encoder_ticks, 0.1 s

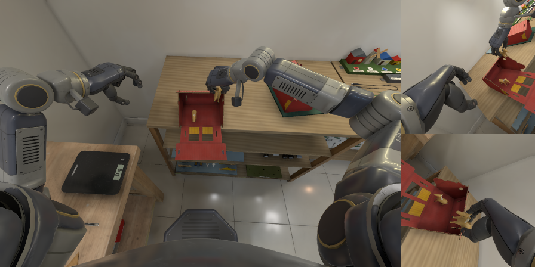R joints 36 81 -88 87 72 -48 -25, 593 -71 1051, 40 -14 -90, 33 94 0, 18, tips 15 29 124, 24 62 126, 6 63 125, -10 42 56, -22 42 51. L joints 69 51 -53 121 67 -78 -2, 468 214 1160, 33 -19 -93, -80 47 -38, 48, tips 15 -16 125, 24 -78 126, 7 -79 125, -10 -40 66, -21 -39 60. Torso joints 662. Base. Head 0 58. Camera 103 1 1509, 53 0 -85, 0 -100 0
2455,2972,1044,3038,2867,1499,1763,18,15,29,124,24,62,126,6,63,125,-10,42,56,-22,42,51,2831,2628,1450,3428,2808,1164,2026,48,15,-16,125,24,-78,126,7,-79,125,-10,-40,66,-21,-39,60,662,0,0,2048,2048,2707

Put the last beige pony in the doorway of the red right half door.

2442,2920,1025,3001,2929,1537,1602,3,16,42,121,23,54,124,6,58,123,-10,42,56,-21,42,51,2831,2628,1450,3427,2808,1164,2026,48,15,-15,125,24,-79,126,7,-79,125,-10,-40,66,-21,-39,60,662,0,0,2048,2049,2707
